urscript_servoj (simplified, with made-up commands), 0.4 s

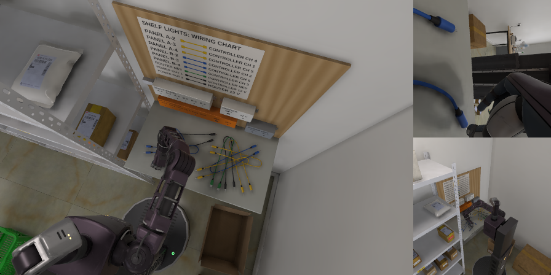R joints 94 6 -142 69 -18 81 -11, 392 -7 886, -30 52 -80, -89 -46 3, 12, tips 12 22 104, 13 57 105, 5 36 62, -8 34 56, -18 33 50. Torso joints 698. Base. Camera 250 -314 1977, 31 10 -94, 31 -95 1
servoj([1.6400, 0.1023, -2.4737, 1.2098, -0.3144, 1.4123, -0.1940])
rq_move(218)
set_thumb([0.012, 0.022, 0.104])
set_index([0.013, 0.057, 0.105])
set_middle([0.005, 0.036, 0.062])
set_ring([-0.008, 0.034, 0.056])
set_little([-0.018, 0.033, 0.050])
set_torso([0.698])
set_base([0.000, 0.000, 0.0000])

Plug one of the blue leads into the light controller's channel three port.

servoj([1.6493, 0.0546, -2.5598, 1.1804, -0.2290, 1.4104, -0.2532])
rq_move(217)
set_index([0.012, 0.057, 0.105])
set_ring([-0.008, 0.034, 0.055])
set_torso([0.699])
set_base([0.000, 0.000, 0.0001])
